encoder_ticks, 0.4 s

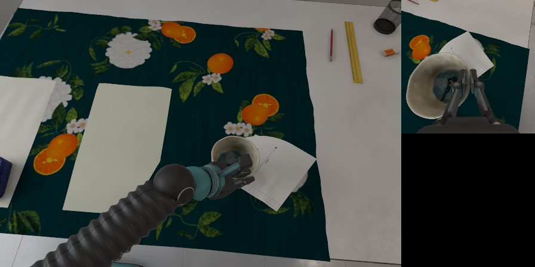R joints 44 9 86 -25 40 -146, 486 -501 103, 33 -69 -64, -91 -43 0, 8. Torso joints 131. Camera 281 -385 736, 45 1 -89, 7 -100 3
2550,2146,3031,1761,2499,382,8,131

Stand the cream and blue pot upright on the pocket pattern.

2574,2226,2961,1735,2491,419,0,131
